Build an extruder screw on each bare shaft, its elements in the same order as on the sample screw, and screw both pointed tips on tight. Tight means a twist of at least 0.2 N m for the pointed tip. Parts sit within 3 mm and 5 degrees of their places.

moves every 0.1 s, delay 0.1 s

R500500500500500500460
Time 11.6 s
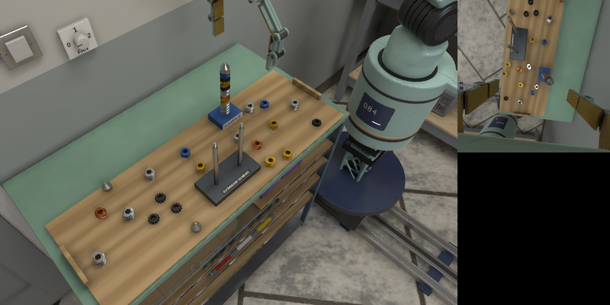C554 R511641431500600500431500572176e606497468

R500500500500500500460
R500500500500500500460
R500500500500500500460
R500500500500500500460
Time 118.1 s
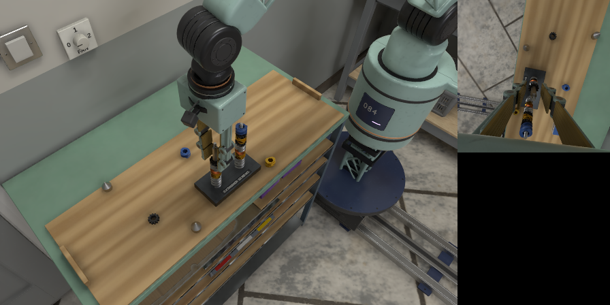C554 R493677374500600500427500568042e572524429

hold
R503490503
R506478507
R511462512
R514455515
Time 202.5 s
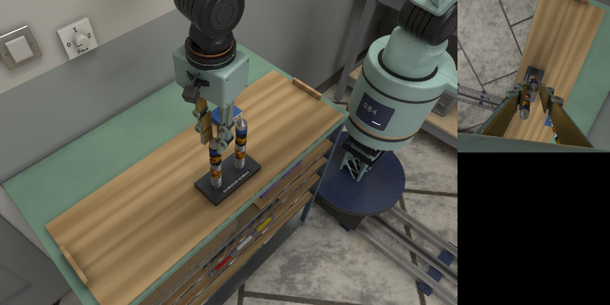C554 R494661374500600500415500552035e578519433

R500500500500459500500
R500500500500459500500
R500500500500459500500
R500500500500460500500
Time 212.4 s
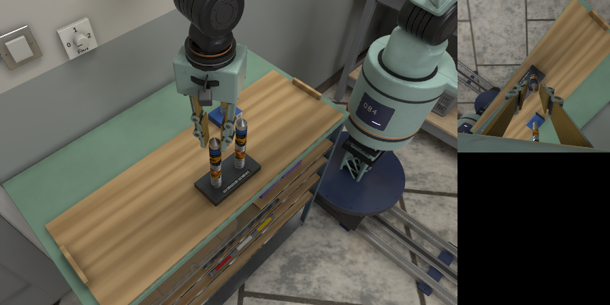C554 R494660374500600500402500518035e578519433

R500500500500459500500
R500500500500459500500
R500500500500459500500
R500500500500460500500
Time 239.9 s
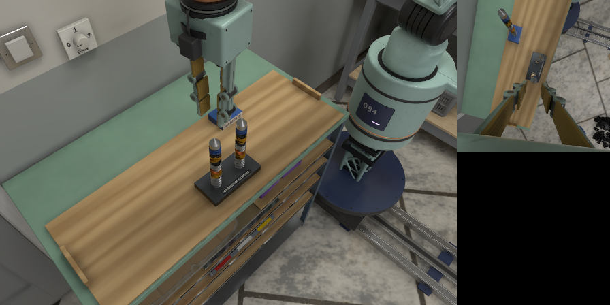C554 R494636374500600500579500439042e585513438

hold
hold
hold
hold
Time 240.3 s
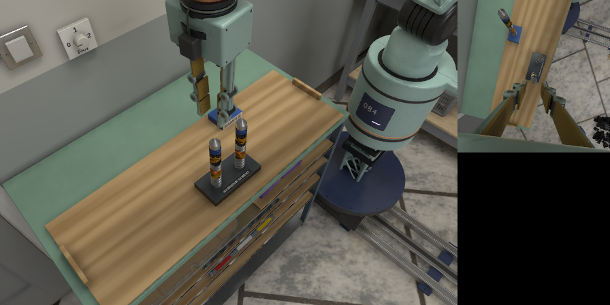C554 R494636374500600500579500439042e585513438

done
